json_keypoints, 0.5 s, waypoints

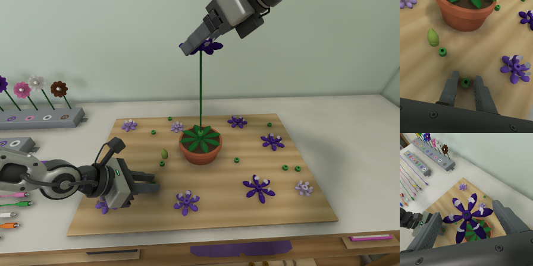R 523 -99 340, 51 54 -67, 73 -68 0, 87. L 429 51 26, 28 -69 -67, -93 -38 0, 26. Base. Head -11 42. Camera 122 -16 460, 73 -14 -67, -19 -98 0
{"right": {"points": [461.4, -163.8, 420.1, 483.5, -62.4, 339.7, 561.5, -135.1, 340.1]}, "left": {"points": [395.6, 133.9, 106.5, 407.4, 42.7, 26.1, 450.5, 60.2, 26.1]}, "base": [0.0, 0.0, 0.000], "head": [-0.194, 0.734]}

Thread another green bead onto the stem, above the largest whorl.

{"right": {"points": [461.8, -163.6, 321.7, 484.3, -62.5, 241.4, 561.5, -134.5, 241.7]}, "left": {"points": [395.6, 133.8, 108.7, 414.5, 45.6, 28.1, 443.7, 57.4, 28.1]}, "base": [0.0, 0.1, 0.000]}
